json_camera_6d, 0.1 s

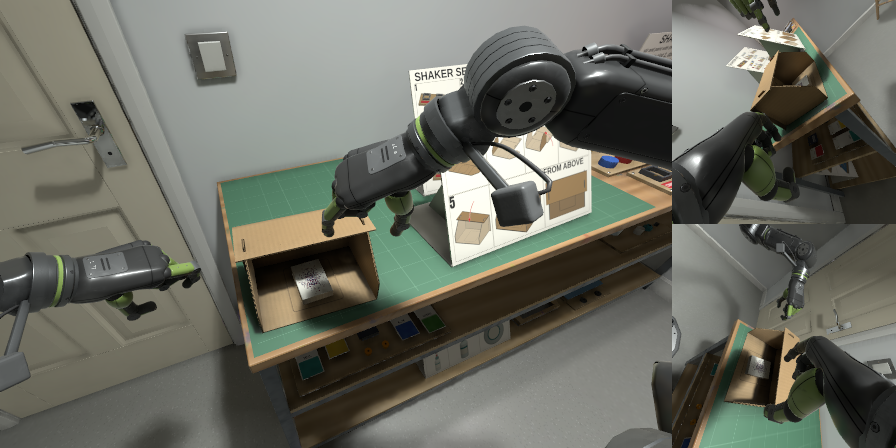R 35 7 387, -1 54 84, -100 1 -3, 50, tips 15 2 124, 15 91 126, 6 43 74, -10 40 66, -21 39 59. L -257 114 458, 7 52 85, -81 53 -25, 28, tips 16 -17 106, 16 -76 107, 6 -44 74, -10 -40 66, -21 -39 59. Base. Head -16 41. Camera 441, 0 -75 -66
{"right": {"position": [0.035, 0.007, 0.387], "rotation": [0.027, 0.843, -0.537, -1.000, 0.015, -0.027], "gripper": 0.050, "thumb": [0.015, 0.002, 0.124], "index": [0.015, 0.091, 0.126], "middle": [0.006, 0.043, 0.074], "ring": [-0.010, 0.040, 0.066], "little": [-0.021, 0.039, 0.059]}, "left": {"position": [-0.257, 0.114, 0.458], "rotation": [0.577, 0.675, -0.459, -0.813, 0.526, -0.249], "gripper": 0.028, "thumb": [0.016, -0.017, 0.106], "index": [0.016, -0.076, 0.107], "middle": [0.006, -0.044, 0.074], "ring": [-0.010, -0.040, 0.066], "little": [-0.021, -0.039, 0.059]}, "base": [0.000, 0.000, 0.000], "head": [-0.282, 0.714]}

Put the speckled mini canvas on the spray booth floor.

{"right": {"position": [0.051, -0.003, 0.385], "rotation": [-0.030, 0.818, -0.574, -1.000, -0.019, 0.025], "gripper": 0.050, "thumb": [0.015, 0.002, 0.124], "index": [0.015, 0.091, 0.126], "middle": [0.006, 0.043, 0.073], "ring": [-0.010, 0.040, 0.066], "little": [-0.021, 0.039, 0.059]}, "left": {"position": [-0.257, 0.114, 0.458], "rotation": [0.577, 0.675, -0.459, -0.813, 0.526, -0.249], "gripper": 0.027, "thumb": [0.016, -0.018, 0.107], "index": [0.016, -0.076, 0.108], "middle": [0.006, -0.044, 0.074], "ring": [-0.010, -0.040, 0.066], "little": [-0.021, -0.039, 0.059]}, "base": [0.000, 0.000, -0.001], "head": [-0.281, 0.714]}
